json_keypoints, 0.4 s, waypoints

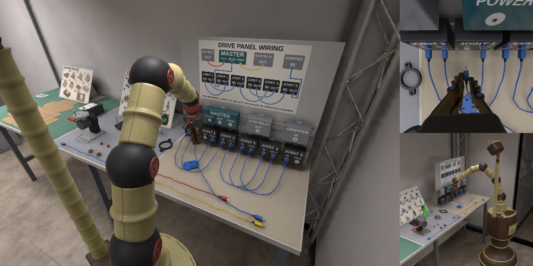R 605 324 98, 18 5 -98, 29 -96 0, 13. Base. Camera -60 -323 736, 62 58 -54, 67 -74 -3
{"arm": {"points": [583.6, 317.9, 216.1, 600.4, 339.9, 98.2, 609.9, 308.6, 98.2]}, "base": [0.0, 0.0, 0.000]}

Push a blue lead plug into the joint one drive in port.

{"arm": {"points": [614.8, 325.2, 200.7, 634.7, 340.9, 83.0, 639.7, 321.5, 83.0]}, "base": [0.2, 0.1, 0.000]}
